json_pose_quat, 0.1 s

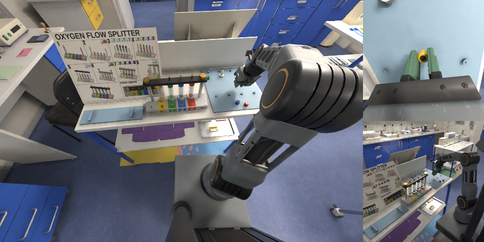R 500 -140 57, 35 4 -94, 10 -100 0, 18. Base. Camera 8 165 495, 52 -1 -86, -1 -100 0
{"arm": {"position": [0.500, -0.140, 0.057], "rotation": [0.009, -0.983, -0.048, -0.178], "gripper": 0.018}, "base": [0.000, 0.000, 0.000]}

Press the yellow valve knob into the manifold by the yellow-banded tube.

{"arm": {"position": [0.465, -0.101, 0.067], "rotation": [0.010, -0.984, -0.048, -0.173], "gripper": 0.000}}
